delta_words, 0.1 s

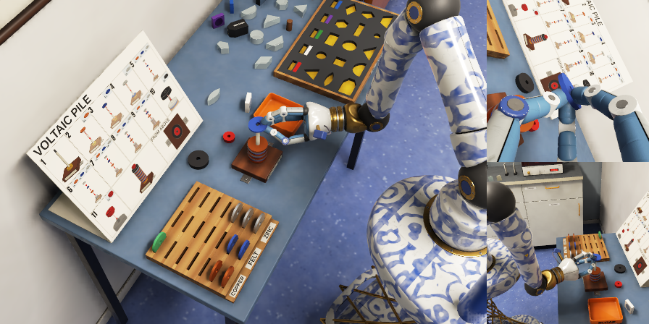R 52 1028 830, -100 8 -4, -7 -50 87, 2, tips 0 -8 145, 11 6 146, -6 2 145. Base. Camera 1171, 0 82 57, 100 0 0

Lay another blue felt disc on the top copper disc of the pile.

R right 1 down 2 close 2t500509495i485492491m513493491
